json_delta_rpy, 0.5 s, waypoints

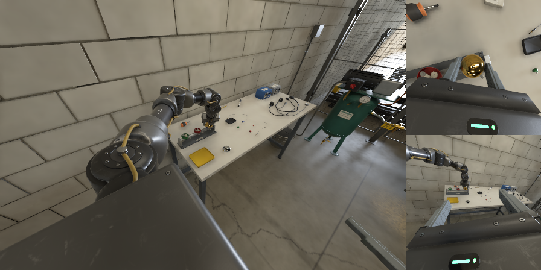R 413 -43 407, 31 95 -7, 88 -26 40, 110. L 589 680 87, 23 44 -86, 89 -45 1, 54. Camera 98 69 660, 44 61 -66, 81 -58 0

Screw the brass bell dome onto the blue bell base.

{"right": {"position": {"x": 0.9, "y": 0.0, "z": -0.4}, "rotation": {"roll": 0.0, "pitch": 0.0, "yaw": -0.1}}, "left": {"position": {"x": 0.7, "y": -1.0, "z": -0.3}, "rotation": {"roll": 0.1, "pitch": 0.3, "yaw": -67.8}, "grip": 0.45}}
